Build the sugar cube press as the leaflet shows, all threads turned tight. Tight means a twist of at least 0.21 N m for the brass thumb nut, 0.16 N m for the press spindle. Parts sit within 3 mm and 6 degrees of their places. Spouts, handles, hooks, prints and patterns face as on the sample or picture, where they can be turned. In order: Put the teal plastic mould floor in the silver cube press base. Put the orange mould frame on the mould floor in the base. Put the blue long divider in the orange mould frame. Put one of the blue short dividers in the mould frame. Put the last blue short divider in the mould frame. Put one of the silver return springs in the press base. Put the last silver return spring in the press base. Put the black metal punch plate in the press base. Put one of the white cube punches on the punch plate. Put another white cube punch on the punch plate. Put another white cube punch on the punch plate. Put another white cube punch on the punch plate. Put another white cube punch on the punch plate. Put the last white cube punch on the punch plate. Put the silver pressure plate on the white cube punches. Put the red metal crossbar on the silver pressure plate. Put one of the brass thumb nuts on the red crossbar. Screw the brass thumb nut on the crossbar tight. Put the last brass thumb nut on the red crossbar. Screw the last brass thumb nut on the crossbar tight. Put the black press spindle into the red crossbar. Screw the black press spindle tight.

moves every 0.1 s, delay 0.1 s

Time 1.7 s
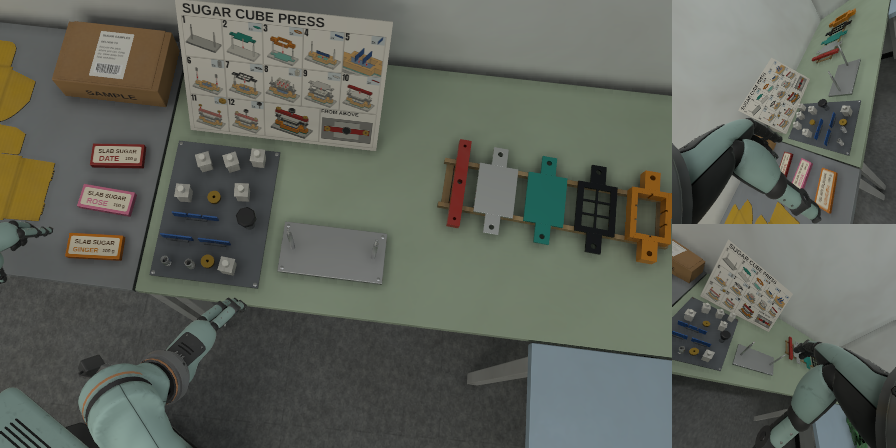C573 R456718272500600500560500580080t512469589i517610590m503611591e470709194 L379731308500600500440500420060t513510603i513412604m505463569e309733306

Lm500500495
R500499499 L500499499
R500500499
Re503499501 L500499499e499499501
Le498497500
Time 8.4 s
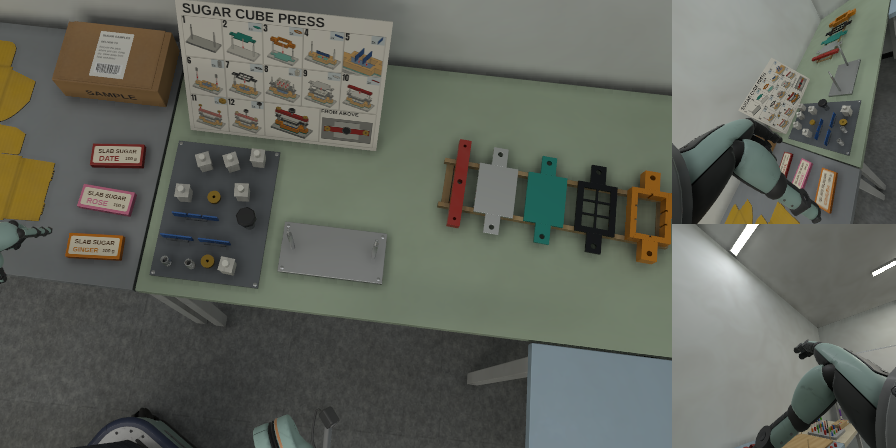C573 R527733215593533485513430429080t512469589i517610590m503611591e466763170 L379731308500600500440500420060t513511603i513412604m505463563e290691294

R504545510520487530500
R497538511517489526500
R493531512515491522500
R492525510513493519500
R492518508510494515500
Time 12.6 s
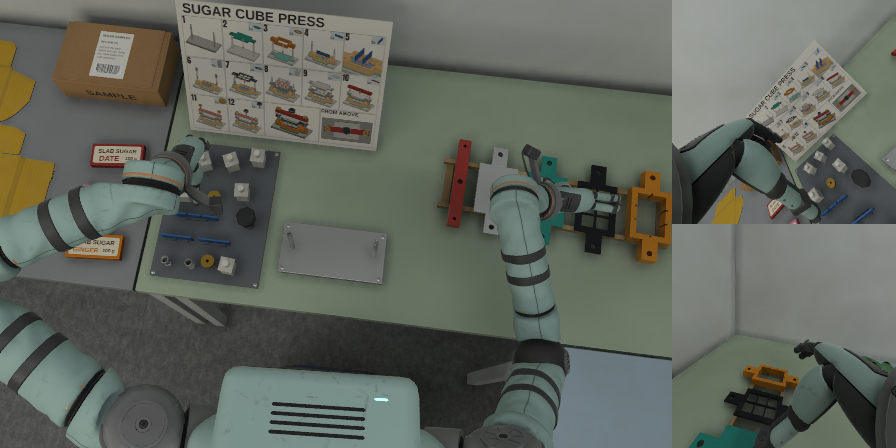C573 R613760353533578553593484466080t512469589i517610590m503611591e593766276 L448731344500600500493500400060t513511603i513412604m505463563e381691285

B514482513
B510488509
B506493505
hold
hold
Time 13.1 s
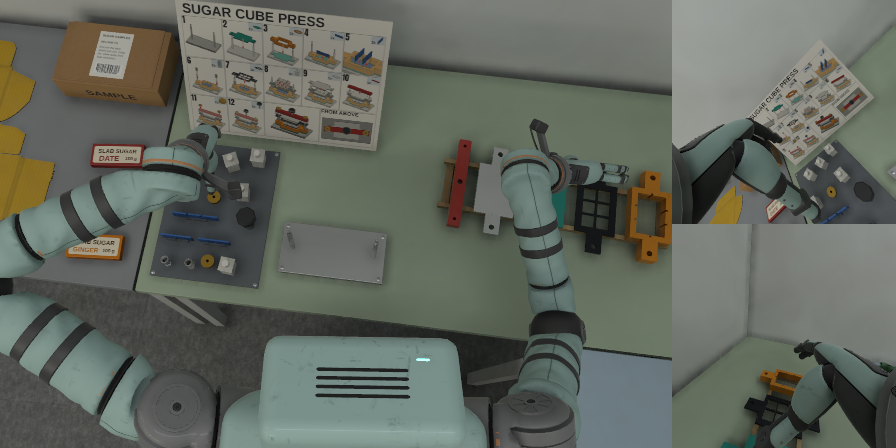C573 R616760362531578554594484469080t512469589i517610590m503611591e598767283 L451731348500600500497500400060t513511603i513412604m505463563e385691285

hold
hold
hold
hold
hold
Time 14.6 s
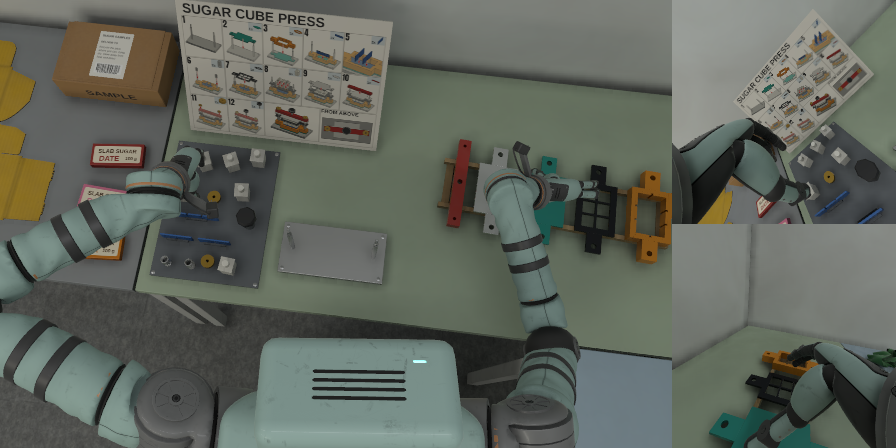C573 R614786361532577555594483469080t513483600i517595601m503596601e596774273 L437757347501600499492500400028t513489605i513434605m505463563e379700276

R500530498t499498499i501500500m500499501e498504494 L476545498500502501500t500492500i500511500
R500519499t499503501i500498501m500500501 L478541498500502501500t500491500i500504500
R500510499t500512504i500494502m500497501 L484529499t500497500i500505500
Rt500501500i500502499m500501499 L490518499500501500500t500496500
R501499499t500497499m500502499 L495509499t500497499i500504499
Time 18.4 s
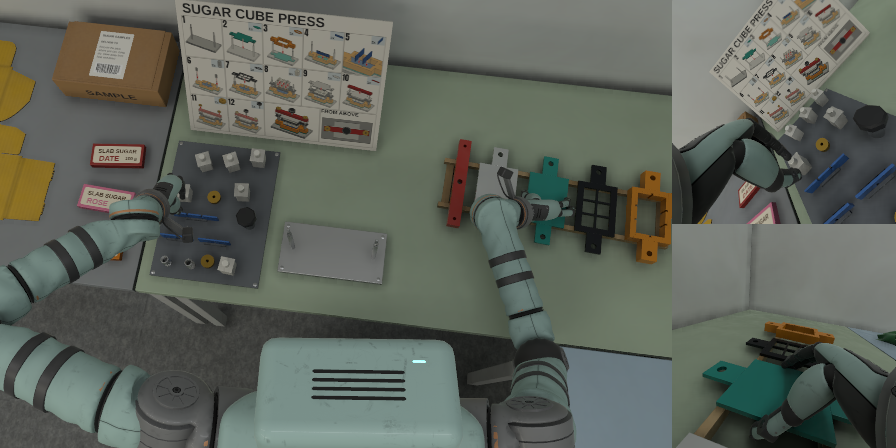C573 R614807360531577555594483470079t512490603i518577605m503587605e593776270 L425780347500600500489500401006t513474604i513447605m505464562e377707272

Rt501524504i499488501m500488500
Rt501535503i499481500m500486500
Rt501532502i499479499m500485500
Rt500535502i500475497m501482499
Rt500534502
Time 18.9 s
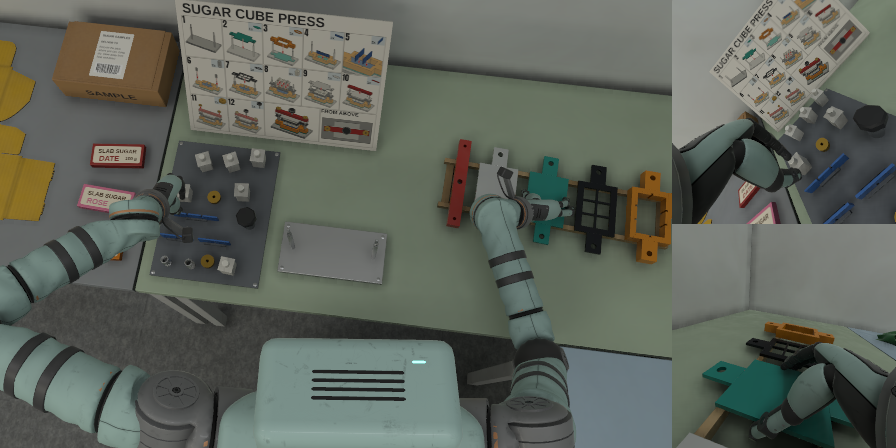C573 R614807360531577555594484470075t513492604i518576606m504584605e593776270 L425780347500600500489500401006t513474604i513447605m505464562e377707272

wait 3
R500498499
R500496499
R501495499
R501495499
R500495499
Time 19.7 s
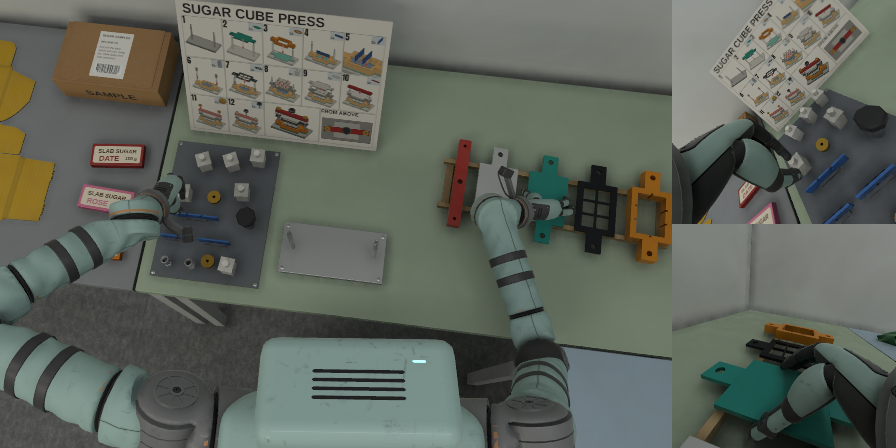C573 R614806360531577555594484470076t513492604i518576606m504584605e593776270 L425780347500600500489500401006t513474604i513447605m505464562e377707272

hold
R501497500
hold
R500498499
hold
R500497499
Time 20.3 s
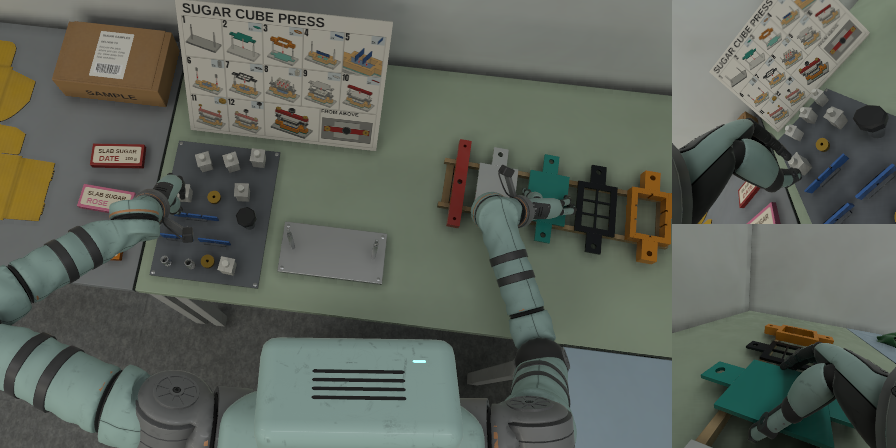C573 R614805360531577555594483470076t513492604i518576606m504584605e594776270 L425780347500600500489500401006t513474604i513447605m505464562e377707272

R500495499
R501493499
R501491499
R500486499
R498481498500499500500
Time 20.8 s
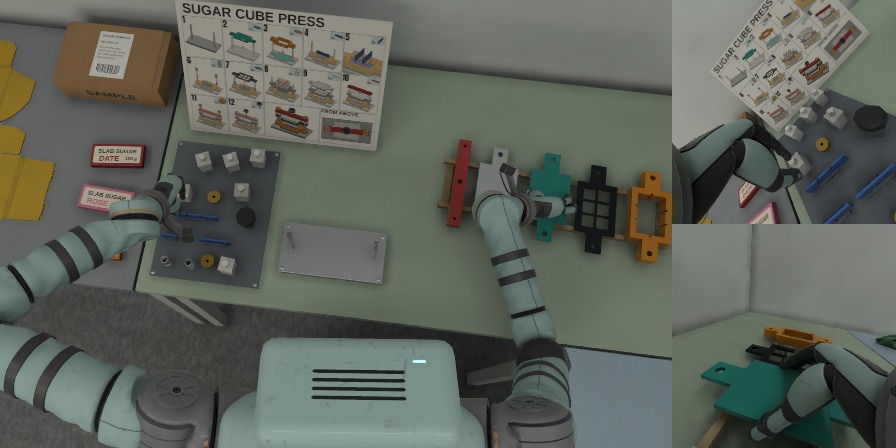C573 R614801360531577555594483470076t513492604i518576606m504584605e594776271 L425780347500600500489500401006t513474604i513447605m505464562e377707272

R488476495500495500500
R476472492501489500500e506501491
R468471490500485500500e506502488
R463473488500483500500e503503489
R461474488500482500500e502503490
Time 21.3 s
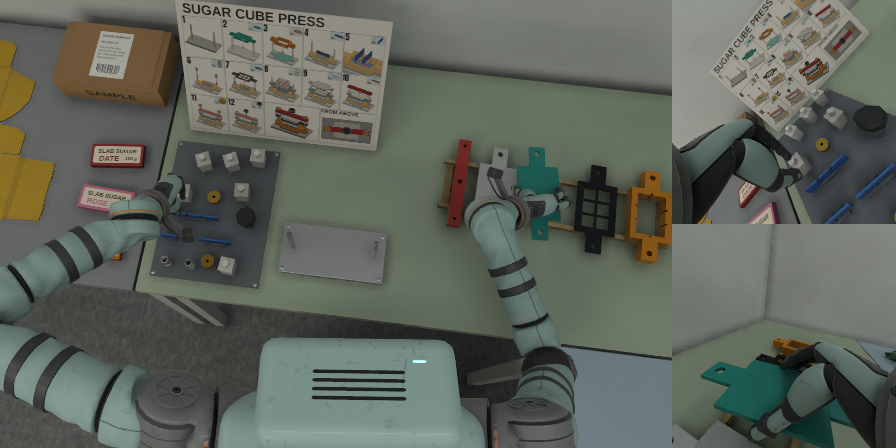C573 R600787356519577561598484490076t513492604i518576606m504584605e597777265 L425780346500600500489500401006t513474604i513447605m505464562e377706272

R461474489500482500500e501502494
R461473489500482500500
R461474488500482500500
R460474488500481500500
R460476489500481501500
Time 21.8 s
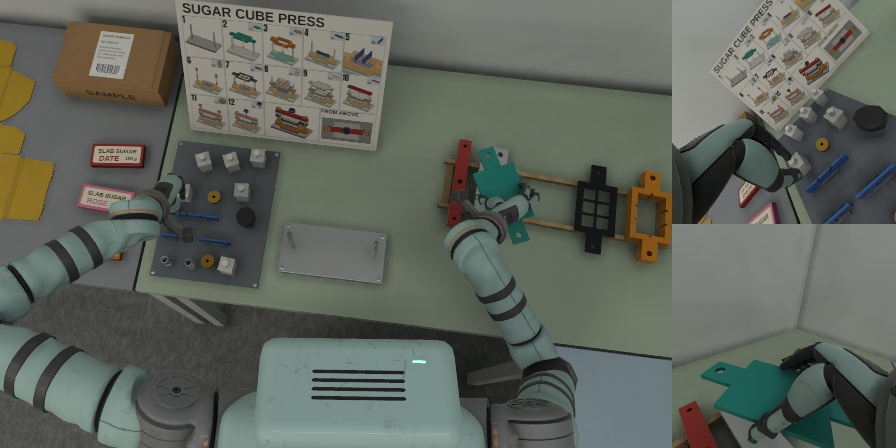C573 R577773350497577564596483524076t513492604i518576606m504584605e596778264 L425780347500600500489500401006t513474604i513447605m505464562e377707272

R459479489500482500500
R457481488500482500500
R456485488500481501500t500534502
R455488488500481501500
R454492487500482500500
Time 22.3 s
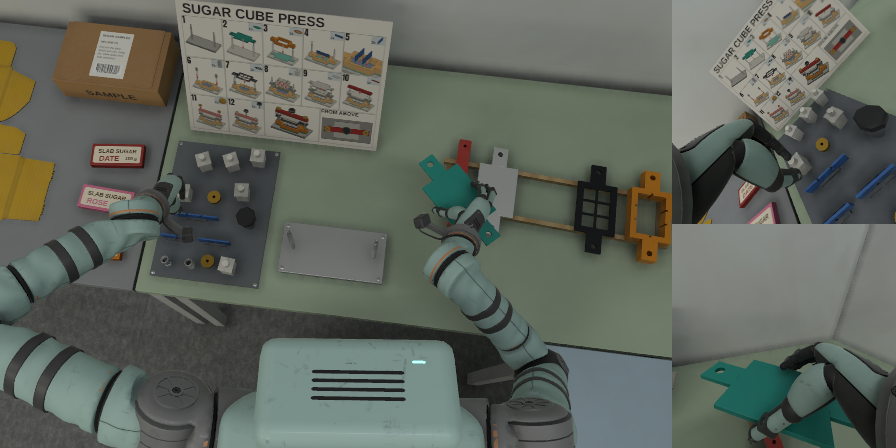C573 R553764344476577559582483555075t513492604i518576606m504584605e592778267 L425780347500600500489500401006t513474604i513447605m505464562e377707272

R454495487500482500500
R454498487500481501500
R454502488499481501500
R454504488500481500500
R454506488500481500500
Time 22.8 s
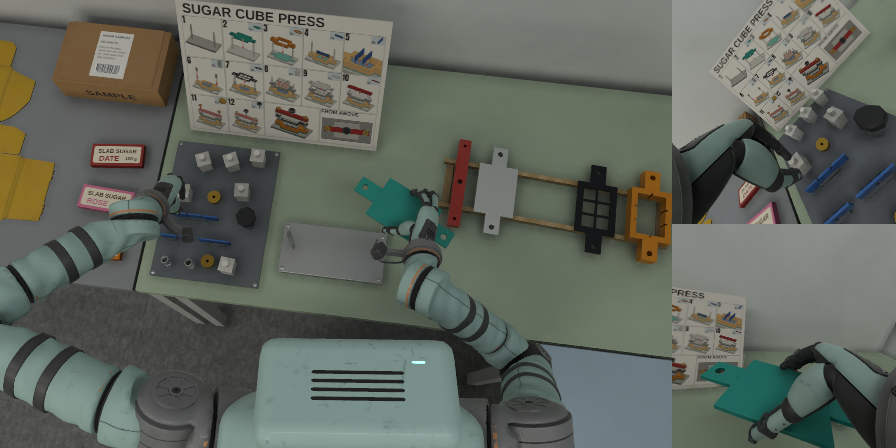C573 R527765337458577547558483580075t513492604i518576606m504584605e586779270 L425780347500600500489500401006t513474604i513447605m505464562e377707272

R454507488500481501500
R455507488500482501500
R457507488499483501500
R461507489499484501500
R473507492500488501500
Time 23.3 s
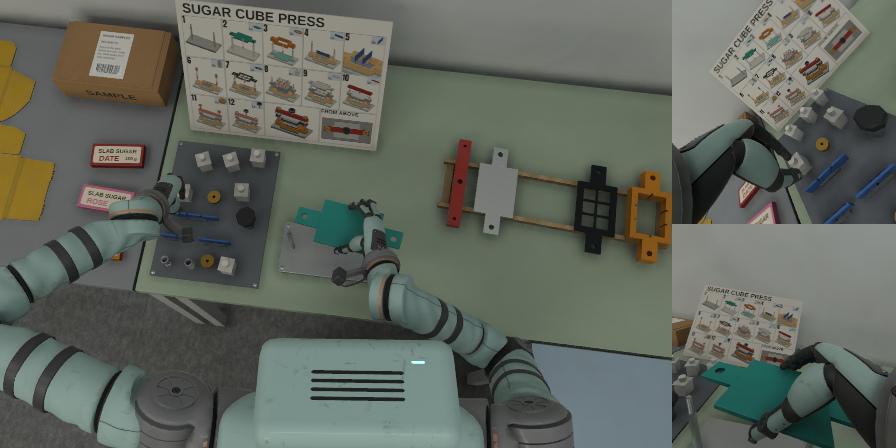C573 R503769330445578531530484594075t513492604i518576606m504584605e579780272 L425780347500600500489500401006t513474604i513447605m505464562e377707273

R486507495500494501500
R494505497500497501500 L501498499
R498502498
hold
hold
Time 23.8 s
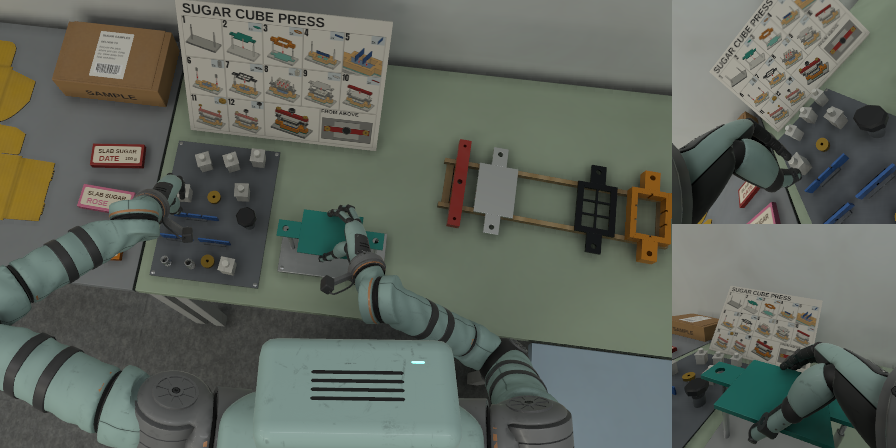C573 R498772329443577528524484596075t513492604i518576606m504584605e578780271 L425780347500600500489500401006t513474604i513447605m505464562e377707273

Rt501533503m499483500
hold
hold
R503498501499499500500
R504498503499498501500
R503498502
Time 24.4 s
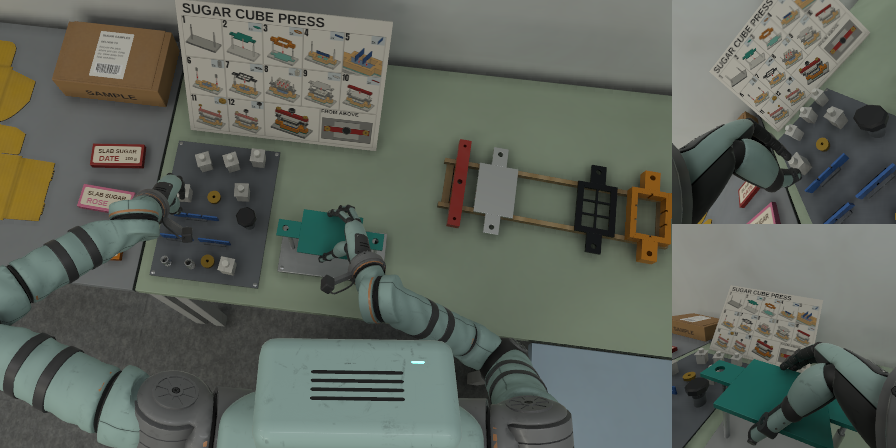C573 R499772329442577526523485596076t513491604i518576606m503583606e579780271 L425780347500600500489500401006t513474604i513447605m505464562e377707273

hold
hold
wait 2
R501503499500499498500
R501508500500499497500e499501496
R501513499500500498500
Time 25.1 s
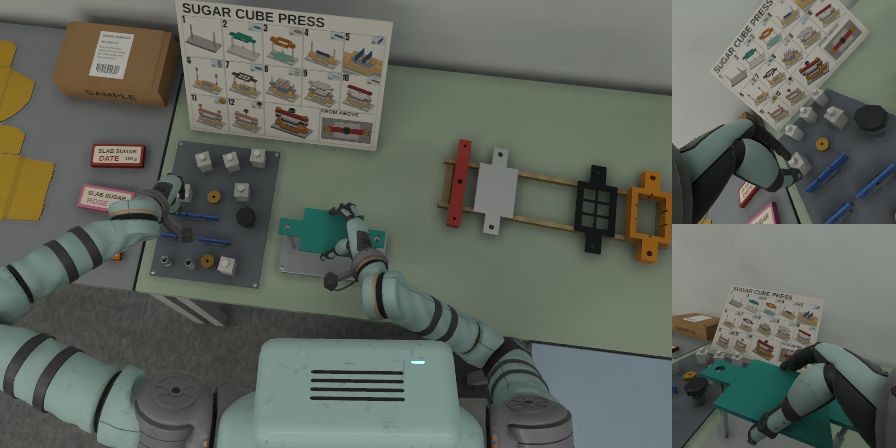C573 R499773330443578525521484596076t513491604i518576606m503583606e579780271 L425780347500600500489500401006t513474604i513447605m505464562e377707273

R501516499501500499500
R501516499
R501514499
R501511499
R501507499
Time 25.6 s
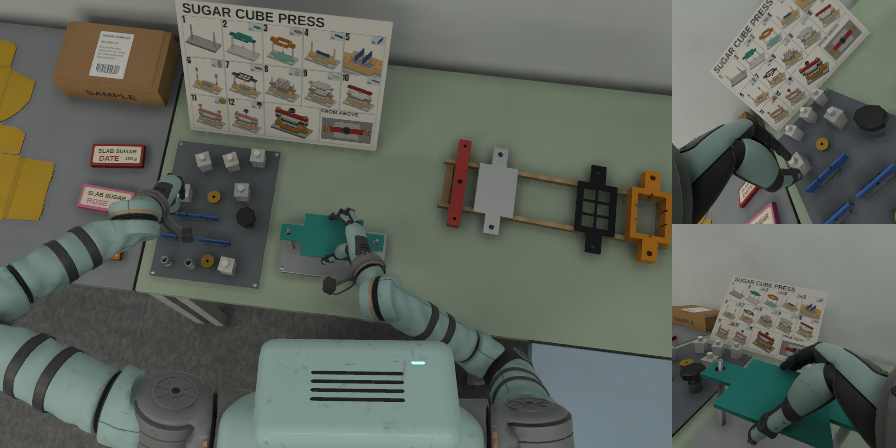C573 R499782330444579526521483596076t513491604i518576606m503583606e580782265 L425780347500600500489500401006t513474604i513447605m505464562e377707273

R501503499
hold
hold
hold
R501505499
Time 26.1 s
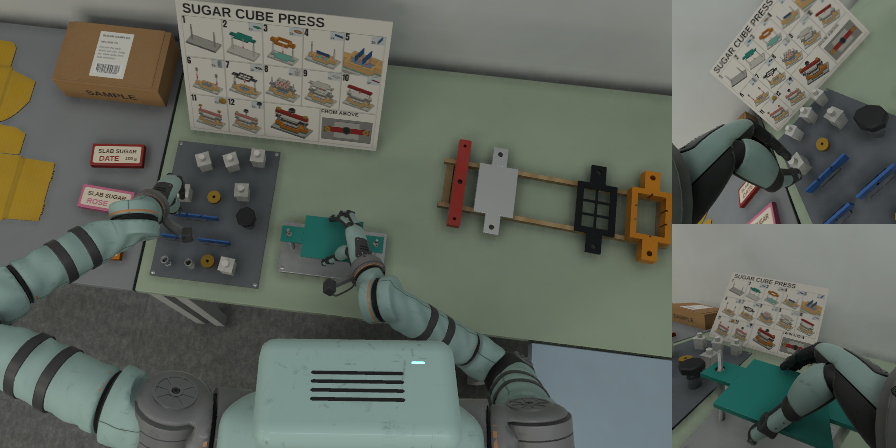C573 R499784330444579526521483596076t513491604i518576606m503583606e581782265 L425780347500600500489500401006t513474604i513447605m505464562e377707273

R501513499
R501521499t500533503m501484499
R501526499500500500500
R501528499
R501527499e498504488
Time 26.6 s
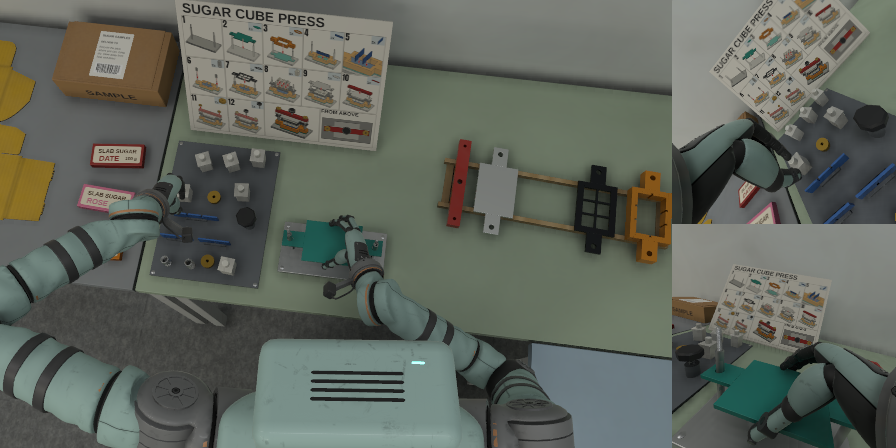C573 R499795330444579526521484596076t513491604i518576606m504583606e582784260 L425780347500600500489500401006t513474604i513447605m505464562e377707273

R501523499497500500500e498503492
R501516499494500501500
R502509500494500501500
R502505500495500501500t499525504i499482499m500488500
R501501499497500500500t500508502i499494500m500496500
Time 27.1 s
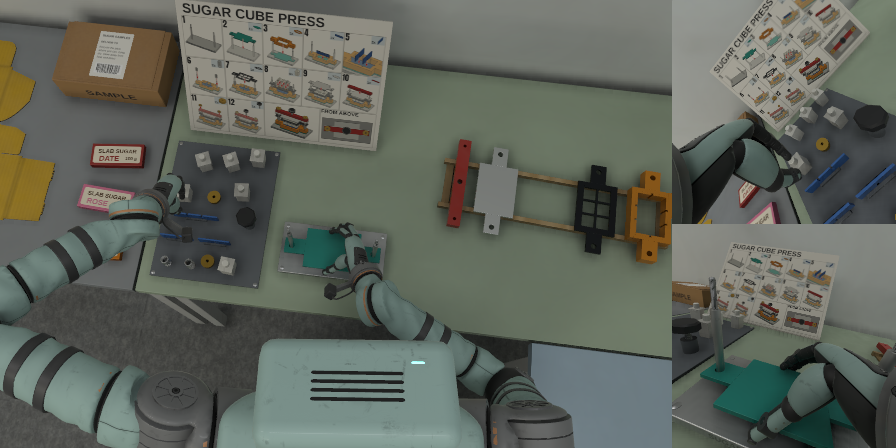C573 R499805330443580520521491597076t513491604i518576606m504583606e581784258 L425780347500600500489500401006t513474604i513447605m505464562e377707273

R500498499499500500500t500499500i500501500m500501500
R500498499i500502500m500501500
Rt500498499i500502500m500501500
Ri500503500m500502500
Rt500495497i500507500m500507499
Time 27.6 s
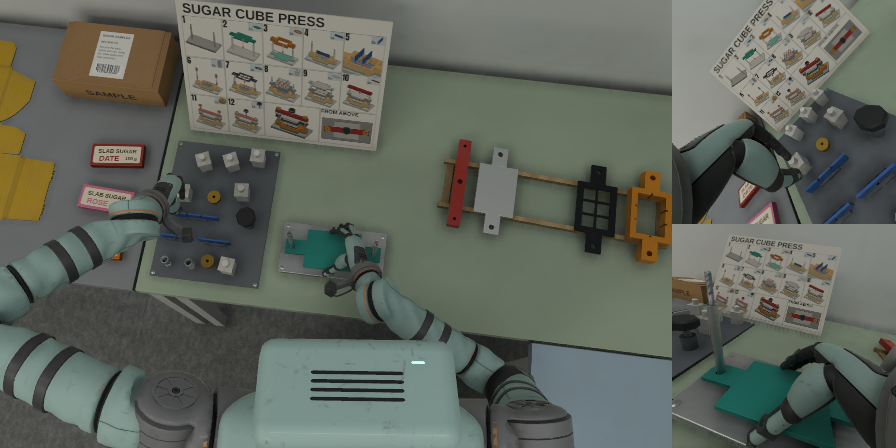C573 R499805330443580518521493597080t513488603i518578606m503586605e581784259 L425780347500600500489500401006t513474604i513447605m505464562e377707273

Rt500490494i500517494m500511495
Rt498492495i500516494
Rt500496498m500506497
Rt501501501
Rt502502501
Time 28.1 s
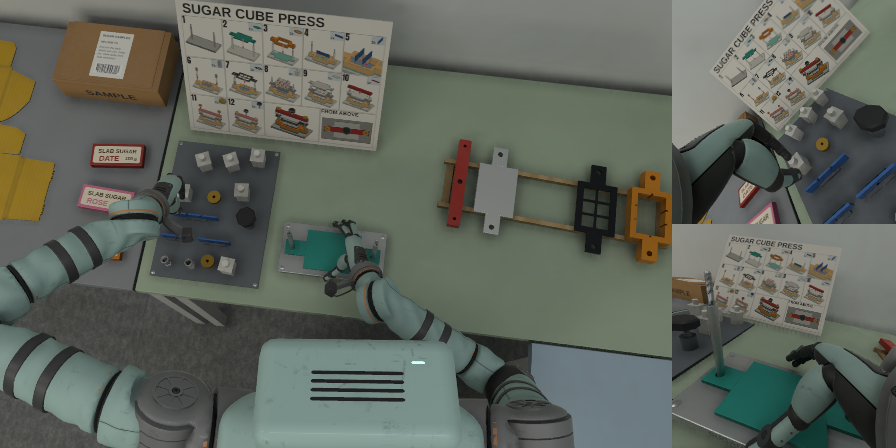C573 R499805330443580518521493597080t512479598i518596600m503597601e581784259 L425780347500600500489500401006t513474604i513447605m505464562e377707273

hold
Rt500501500
Rt499500500
R501497499
R501489499
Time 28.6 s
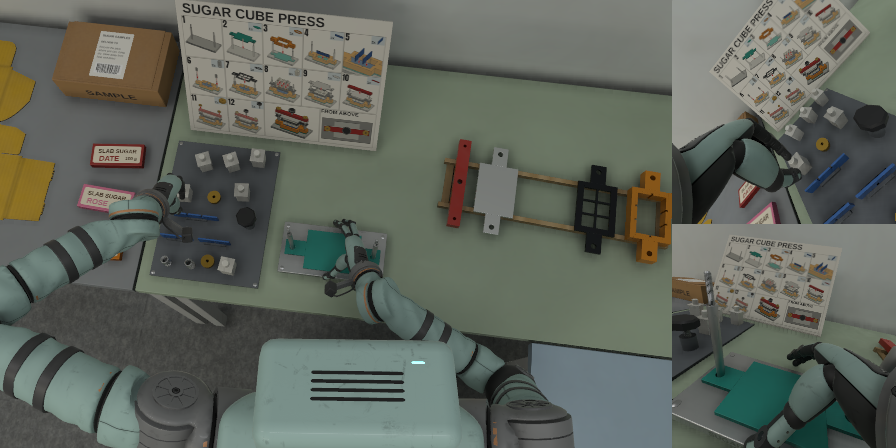C573 R499805330443580518521493597080t513481599i518597600m503598601e581784259 L425780347500600500489500401006t513474604i513447605m505464562e377707273

R501479499
R501466499
R501454500
R500447500e496491527
R502446499t500503501i500497501m500497501e495489530
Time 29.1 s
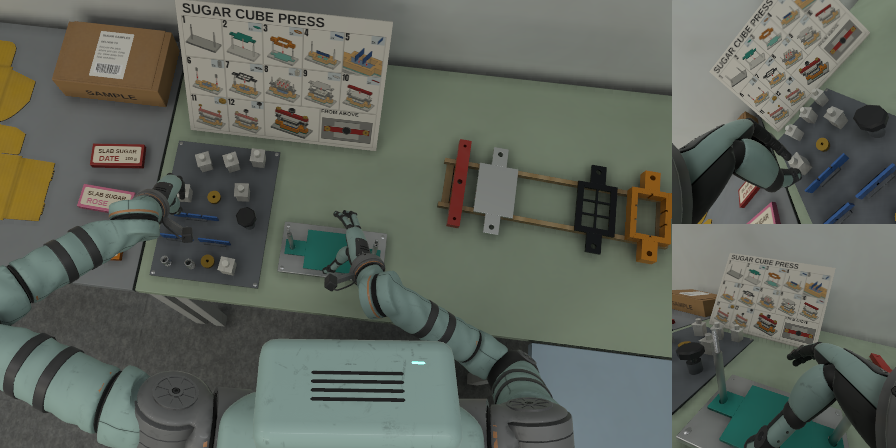C573 R499785330443580518521493597080t513481599i518597600m503598601e581781268 L425780347500600500489500401006t513474604i513447605m505464562e377707273

R514452500499503499500m500498500e503486529
R529463502498506499500t500510504i499493503m500496501
R542482503496509498500t500501501i500501500m500500501
R551500504494513497500t500507502i500496501m500497501
R555507505494515497500t500497499i500502500m500500501
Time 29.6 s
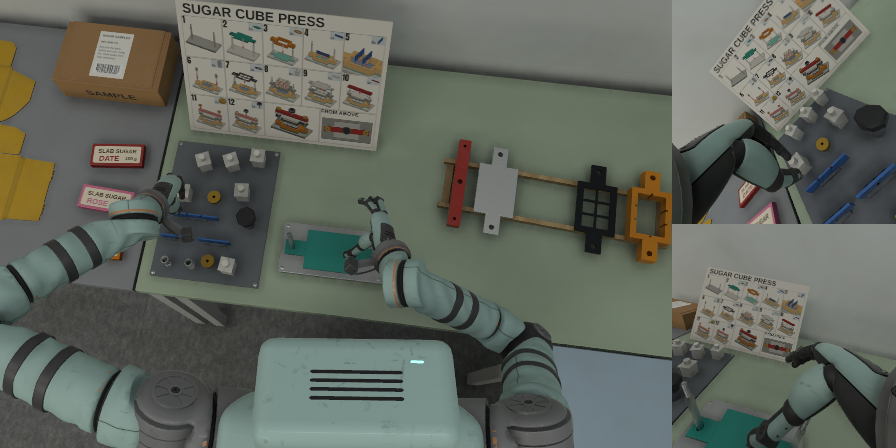C573 R516771332448583521534498594080t512488602i518593602m503595602e590774277 L425781347500600500489500401006t513474604i513447605m505464562e377707273

R556509505494515496500t500502501i500497502m500498501
R556509505494514496500t500496499i500502499m500501500
R556509505494515496500e526493484
R556509505494515496500
R556509505494515496500
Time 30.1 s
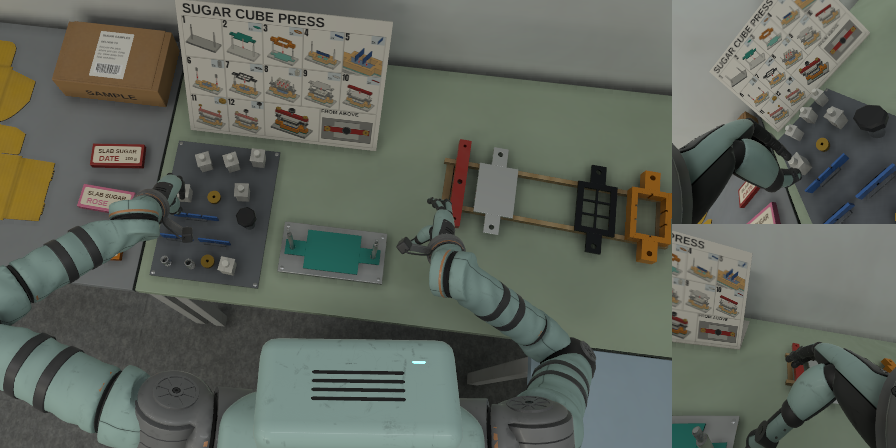C573 R546776335459588524558505581080t512486601i518593601m503595603e606770269 L425780347500600500489500401006t513474604i513447605m505464562e377706272

R556509505494515496500
R556509506494515496500e514496485
R556509506494515496500e508500485
R555509505494515496500e504502487
R556509505494515496500e503501490
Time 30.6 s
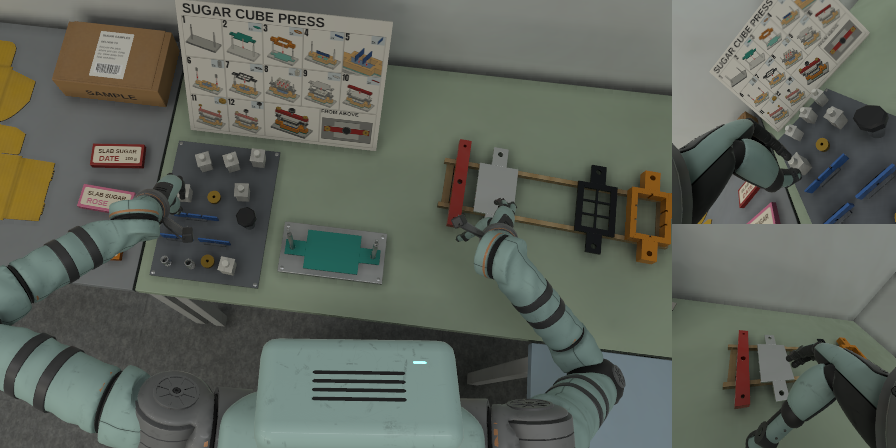C573 R577781339471593523578509561080t512485601i518594601m503595603e613768261 L425780347500600500489500401006t513474604i513447605m505464562e377707272

R556510505494515496500e506497494
R556509505494515495500
R556509505494515495500e505496500
R556509505494515496500e499500502
R556509505494515496500
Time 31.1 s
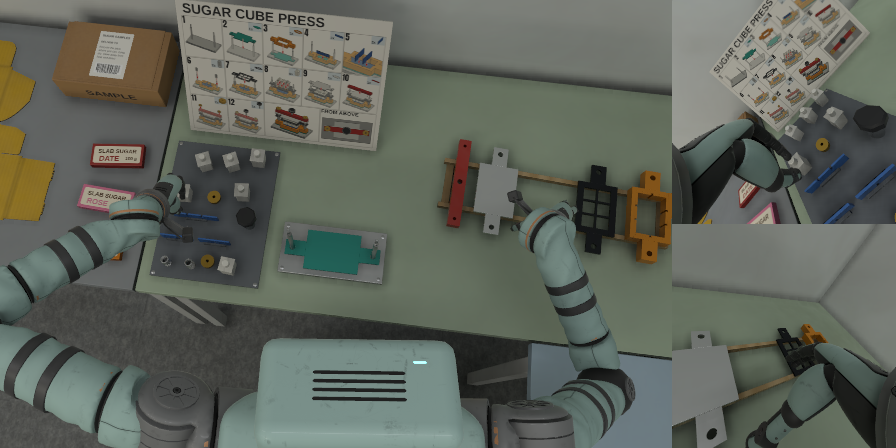C573 R607786343483597518593510537080t512485601i518594601m503595603e616767259 L425780347500600500489500401006t513474604i513447605m505464562e377707272

R555509505494515495500
R556509505495515495500
R556509505495515496500
R556509506494514496500
R555509505494514495500
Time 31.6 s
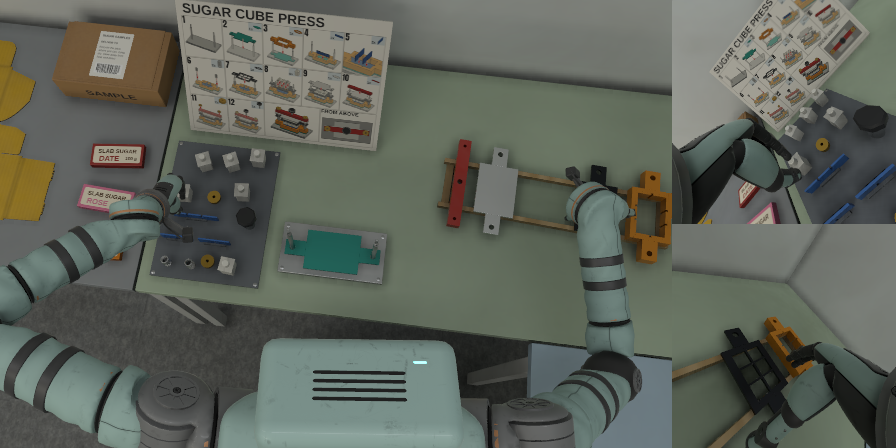C573 R637791346493599510599506509080t512485601i518594601m503595603e618762266 L425780347500600500489500401006t513474604i513447605m505464562e377706272

R555508505494515495500
R554507505495514495500e493488531
R549507504495512496500e489487533
R535506502496509497500
R522504501498506497500
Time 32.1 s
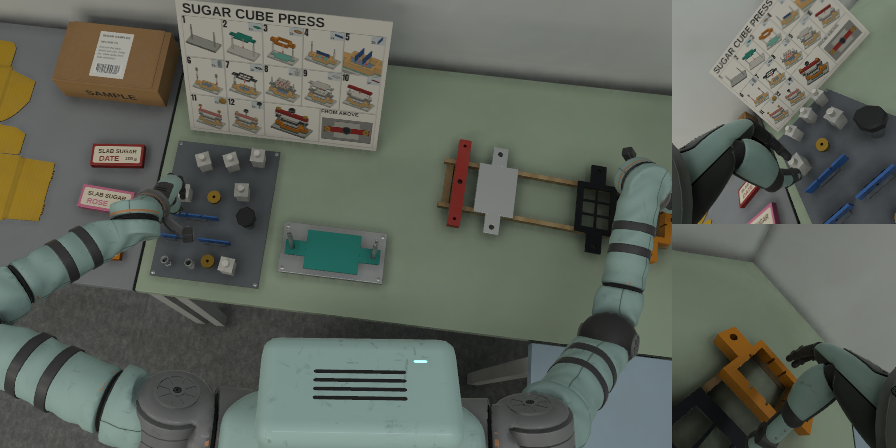C573 R663796350499600501599501485080t512485601i518594601m503595603e615754282 L425780347500600500489500401006t513474604i513447605m505464562e377706272

R513501500499503497500
R506500499
R502499499500501499500
hold
hold
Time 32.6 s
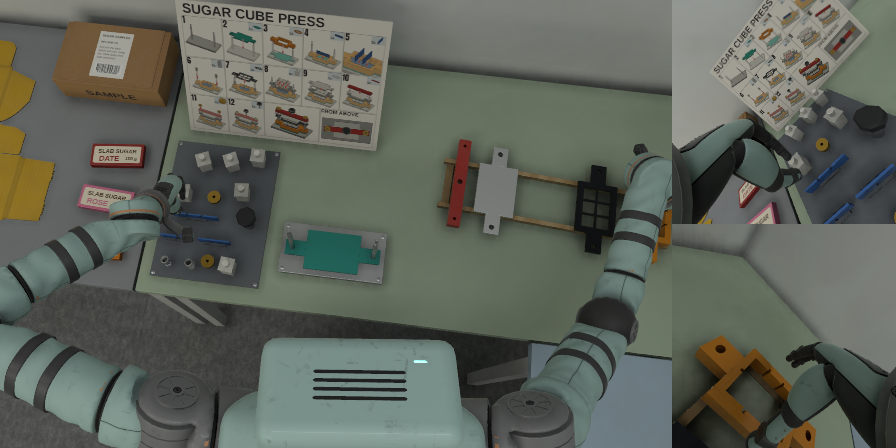C573 R667796350502600500598498481080t512485601i518594601m503595603e614752285 L425780347500600500489500401006t513474604i513447605m505464562e377706272

hold
hold
R499505498
R499512499500499500500
R499514499
R499513499
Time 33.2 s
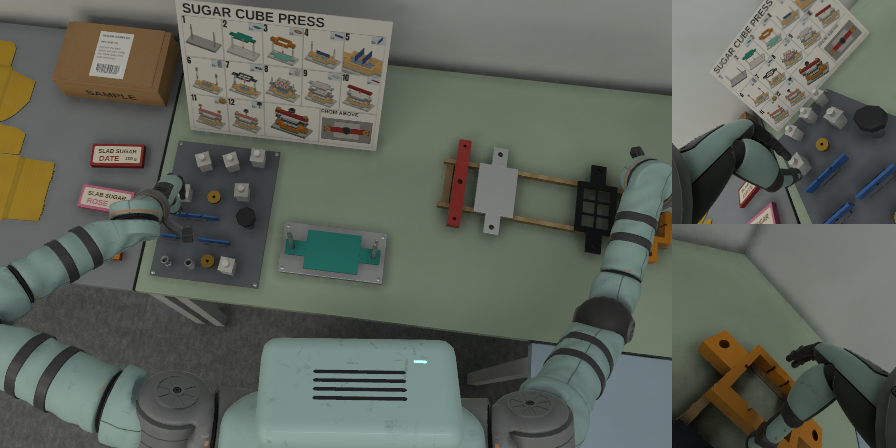C573 R667801350502600499598498482080t512485601i518594601m503595603e612753285 L425780347500600500489500401006t513474604i513447605m505464562e377706272

R500508499
hold
hold
Rt500503502i500499501m500497502
Rt500508504i500494504m500491503
Rt500512503i500490504m500488502
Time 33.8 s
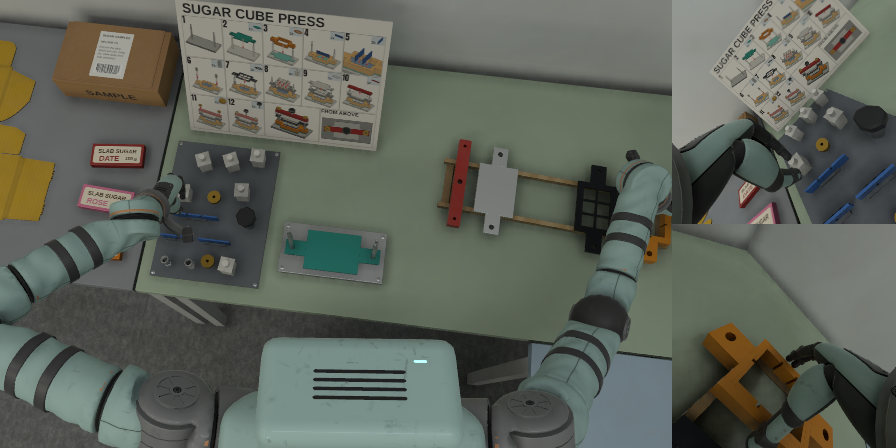C573 R667804350502600499598498482080t512486602i518594602m503593604e611753286 L425780347500600500489500401006t513474604i513447605m505464562e377706272

Rt500508502i500488503m500488501
Rt500498499i500496501m500499500
Rt500509503i500498501m500497501
Rt501525504i499491502m500494501
Rt501536503i499483503m500489501
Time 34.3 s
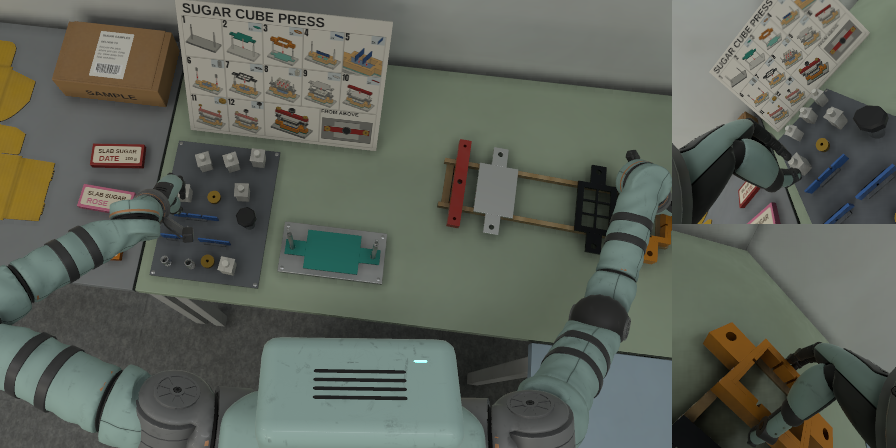C573 R667804350502600499598498482080t512491604i518587605m503585605e611753286 L425780347500600500489500401006t513474604i513447605m505464562e377706272

Ri499481503m500488500
Rt501536501i499476504m500482499
hold
hold
R500499499
R499497499
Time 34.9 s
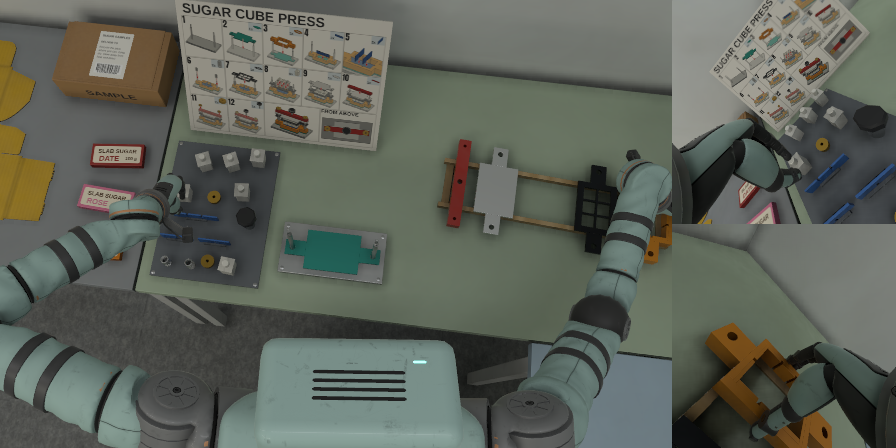C573 R667803350502600500598498482080t512493604i517587605m503585605e612753286 L425780347500600500489500401006t513474604i513447605m505464562e377706272

R499495499
R500492498
R500485498
R499477499
R494466498
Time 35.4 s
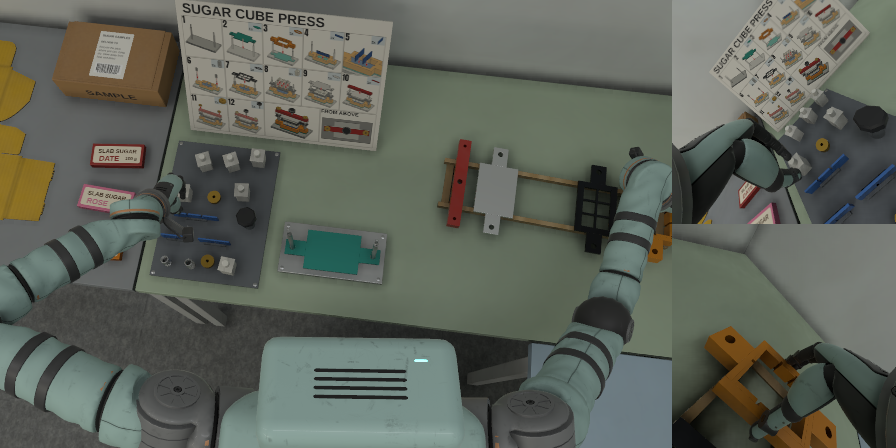C573 R667797350502600500598498482080t512493604i517587605m503585605e613753285 L425780347500600500489500401006t513474604i513447605m505464562e377706272

R485459497500498500500
R469466496500492500500
R455478494500487500500e511508477
R447487493500485501500e509507478
R444491492499484501500
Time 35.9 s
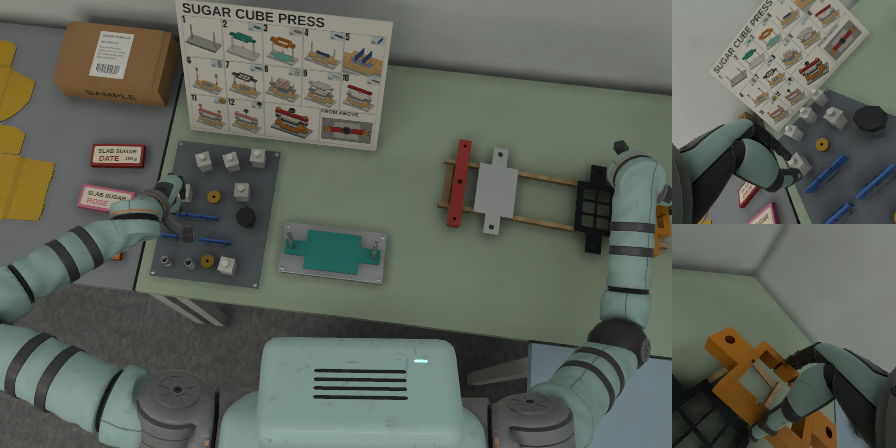C573 R649783348503600501600497499080t512493604i517587605m503585605e620755274 L425780347500600500489500401006t513474604i513447605m505464562e377706272

R444491493499484501500t500537501i500477503m501484499
R445491493499484501500
R445491493499484501500
R445491493500485501500
R445491493500485501500
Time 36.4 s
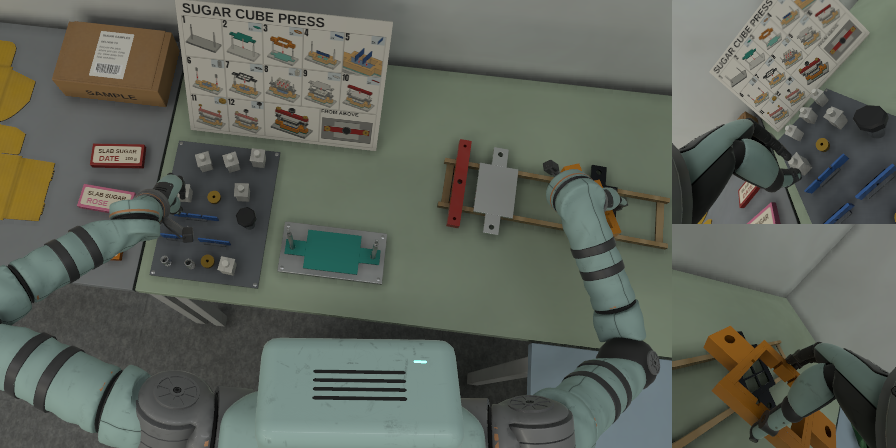C573 R618779344503600501596497529080t512493604i518586605m503585605e622755269 L425780347500600500489500401006t513474604i513447605m505464562e377706272

R445491493499484501500e503489510
R445491493499484501500e503485515
R445490493500484501500e500484519
R445490493500484501500e497484523
R445490493499484501500e492486527
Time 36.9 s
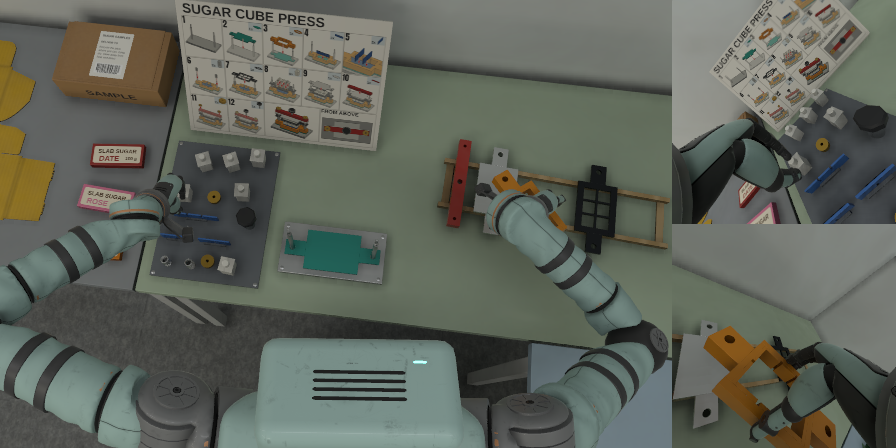C573 R588775340503600501583497556080t512493604i518586605m503585605e623747278 L425780347500600500489500401006t513474604i513447605m505464562e377706272

R445490493499485501500e488485530
R445490493500485501500e483486532
R445490493500484501500e479488532
R445490493500484501500e475488532
R445489493499484501500e470490531
